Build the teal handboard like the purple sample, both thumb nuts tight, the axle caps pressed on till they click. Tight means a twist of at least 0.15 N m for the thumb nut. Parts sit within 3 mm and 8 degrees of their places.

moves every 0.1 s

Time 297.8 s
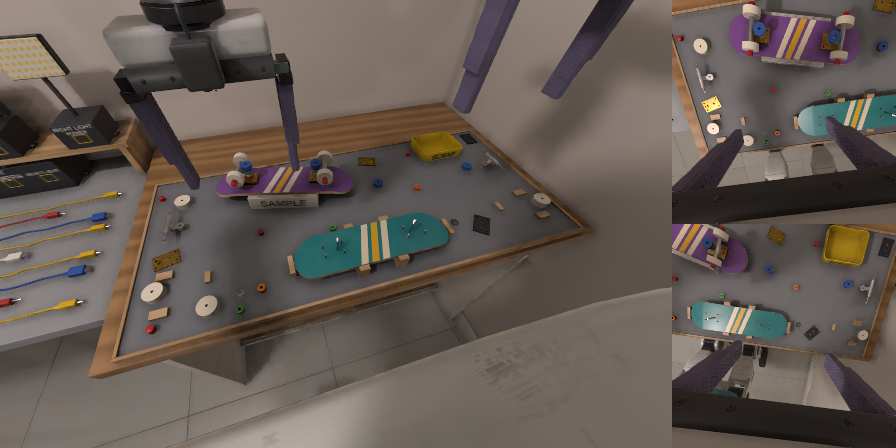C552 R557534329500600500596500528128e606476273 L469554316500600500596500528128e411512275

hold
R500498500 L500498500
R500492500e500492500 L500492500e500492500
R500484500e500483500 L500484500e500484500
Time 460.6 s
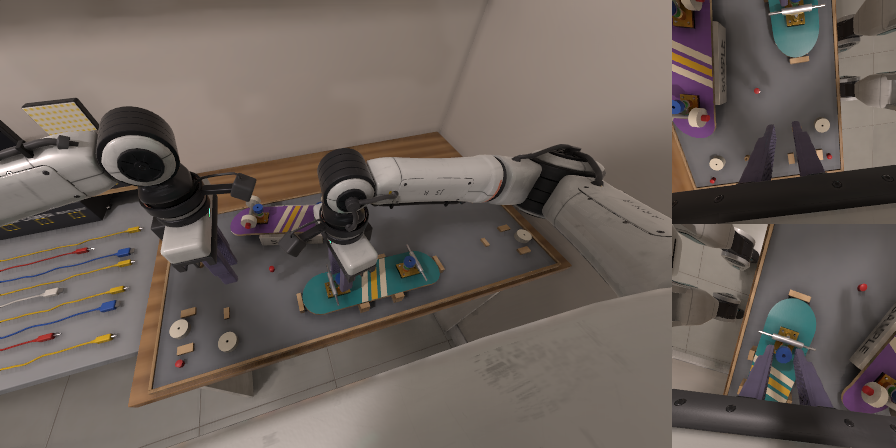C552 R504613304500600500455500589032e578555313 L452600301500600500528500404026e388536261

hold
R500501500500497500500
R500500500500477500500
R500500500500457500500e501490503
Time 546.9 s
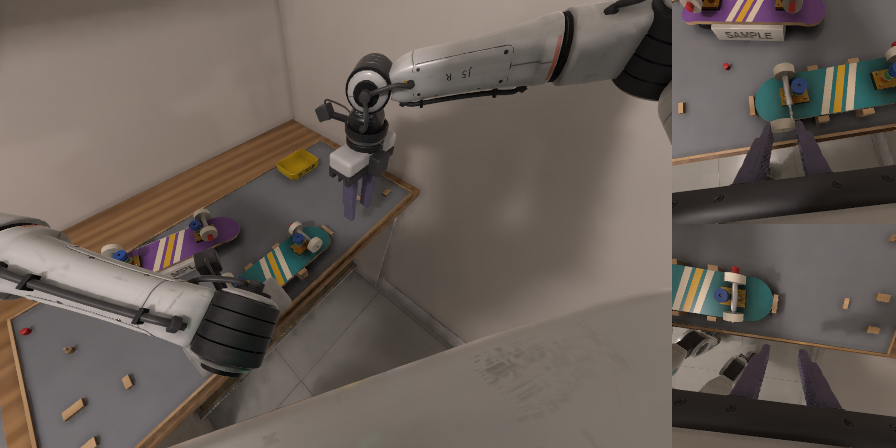C552 R513600340500600500569500573044e581512314 L459615285466589532570501572035e407535276

L513509507506498505500
L503509502
hold
hold
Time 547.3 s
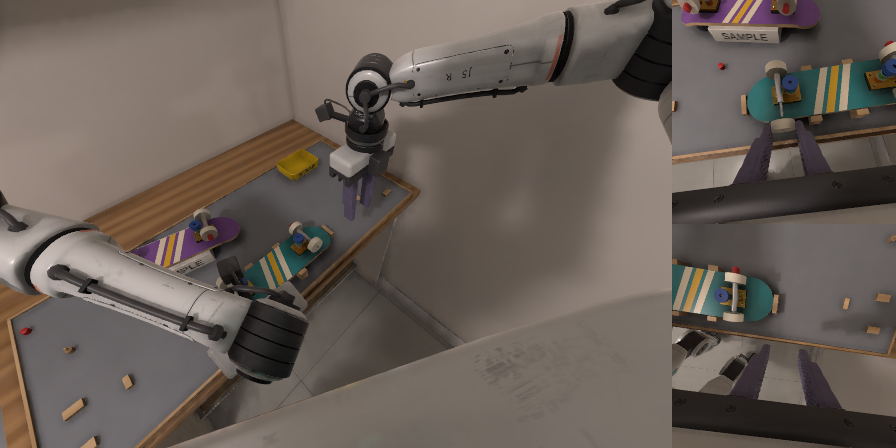C552 R513600340500600500569500573044e581512314 L461618286464587534569500572035e415538279

L500500500500500500500
hold
L499500501
L497500503
L496500505
L495500506
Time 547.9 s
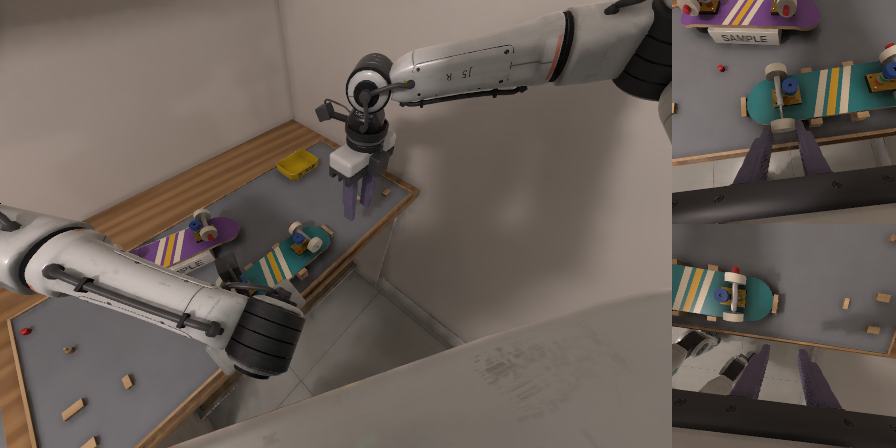C552 R513600340500600500569500573044e581512314 L460618288464587534569500572035e414538278

L496500504
hold
hold
hold
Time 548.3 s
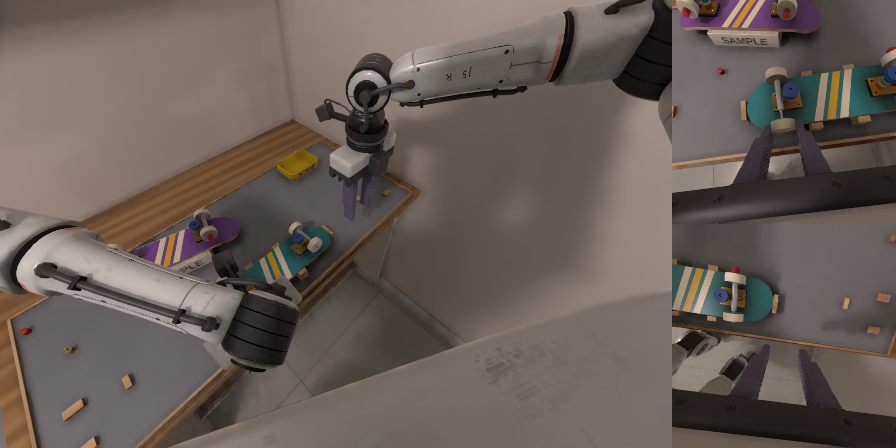C552 R513600340500600500569500573044e581512314 L459618289464587534569500572035e412538278

hold
hold
hold
hold
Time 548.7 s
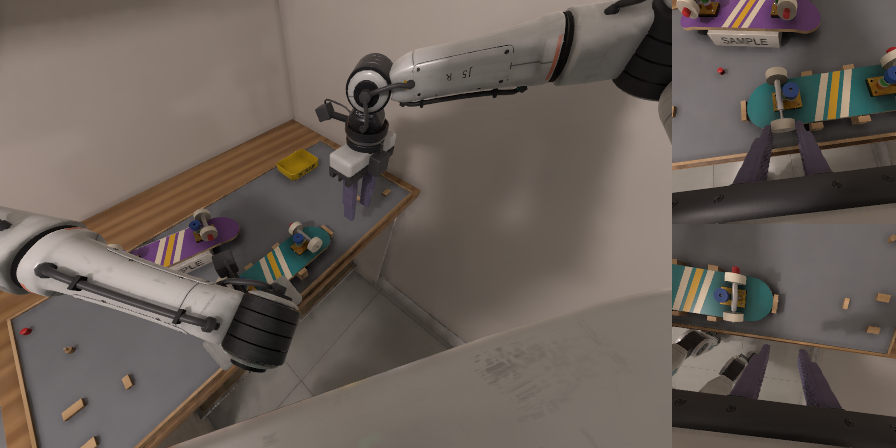C552 R513600340500600500569500573044e581512314 L459618289464587534569500572035e412538278

hold
hold
L496500504
L493500507500499500500
